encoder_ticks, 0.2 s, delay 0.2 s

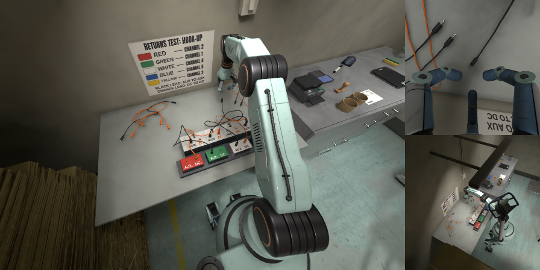R joints 12 51 49 0 72 -84, 639 -144 954, 0 -3 -100, 31 95 -3, 41, tips 0 -28 133, 25 14 133, -24 14 133. Torso joints 268. Base. Camera 39 188 1503, 51 -16 -85, -31 -95 0
2183,2624,2607,2047,2863,1096,41,0,-28,133,25,14,133,-24,14,133,268,0,0,2048

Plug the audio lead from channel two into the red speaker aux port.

2191,2649,2607,2069,2841,1082,41,0,-29,133,25,15,133,-24,14,133,268,0,0,2048
